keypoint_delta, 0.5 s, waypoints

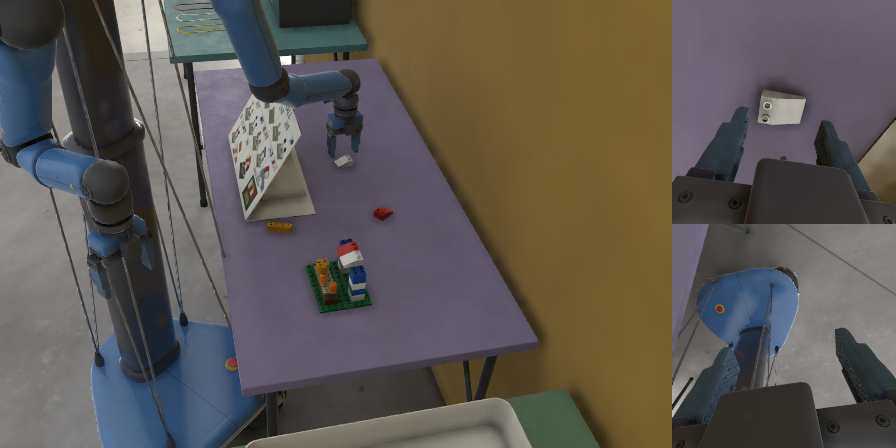R -361 945 939, 0 100 0, -62 0 -79, 94. L 69 1156 1698, 0 100 0, -91 0 -42, 65. Base. Camera 1969, 3 65 76, 100 -4 0

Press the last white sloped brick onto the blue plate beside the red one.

R500500500 L504523500499499499499499499 B500500500
